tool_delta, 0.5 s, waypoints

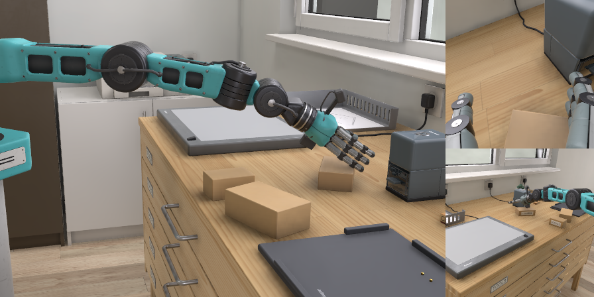R 295 335 1224, 87 49 5, -2 15 -99, 106, tips 0 -64 122, 19 62 123, 0 62 123, -19 62 123. Camera 402, 0 27 96, 100 0 0

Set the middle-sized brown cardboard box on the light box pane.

R458479443507473490500t500500500
